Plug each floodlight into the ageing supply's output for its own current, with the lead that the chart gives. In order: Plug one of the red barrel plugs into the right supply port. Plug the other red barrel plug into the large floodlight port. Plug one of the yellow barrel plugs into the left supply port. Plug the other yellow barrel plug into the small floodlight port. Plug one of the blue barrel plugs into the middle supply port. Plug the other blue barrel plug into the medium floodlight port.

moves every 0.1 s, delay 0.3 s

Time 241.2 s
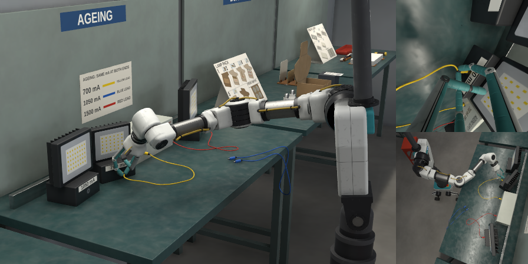C517 R434691738465581548451441564037t500553654i507491696m491494696e541636746

R505502494
R505503493
R504502493
R504501493
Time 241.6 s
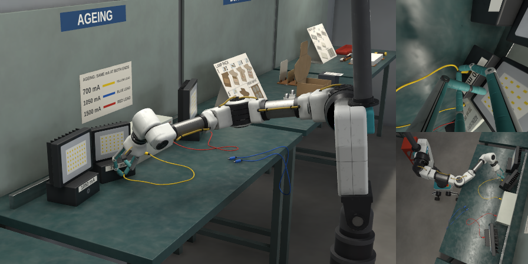C517 R434692738464580548452441564036t500553654i507492696m492495697e541635746

R504500493
R504499493
hold
hold
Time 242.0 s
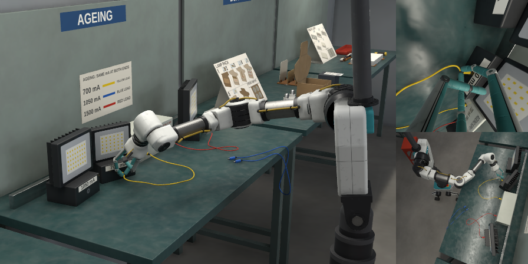C517 R435693737464580548452440564033t500553654i508499698m492502698e542636746

hold
Ri509505500m491505500
Ri511506499m489506499
Ri510504498m490505498
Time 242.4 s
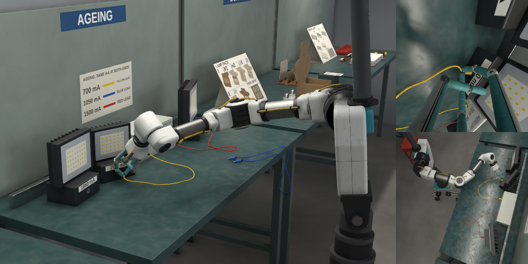C517 R436693736464580548452440564034t500553654i508502699m493505699e542636746

R501498499i508504500m492504500
Ri500502501m499500501
Ri498501502m502498502
Ri496500501
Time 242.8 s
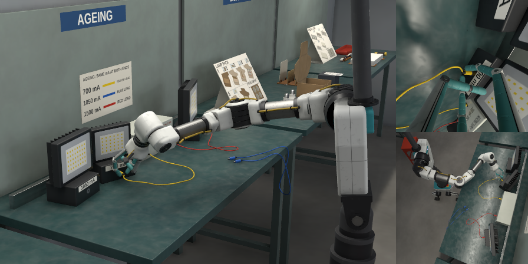C517 R436693735464580548452440564045t500553654i515506698m485509698e542636746

hold
hold
hold
R504490495
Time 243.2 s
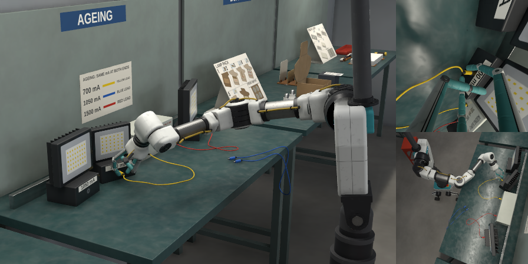C517 R436693735464580548452440564048t500553654i517509699m484509699e542636746

R509481490
R516471482
R525466477500499500500e502489510
R538470487500494500500e515493530
R551478503500487501500e532497553
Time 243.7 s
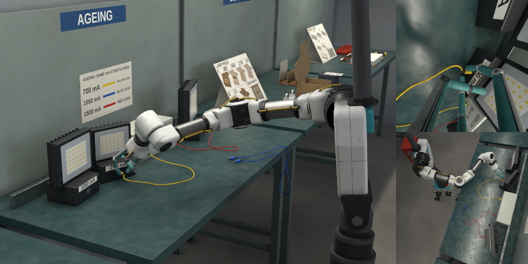C517 R437691734464580548452440564046t500553654i515509699m484509699e542636746

R562487526500481501500e554502575
R568494541500476502500e573502585
R571499550500473501500e588500586
R572501553500472501500e601496581
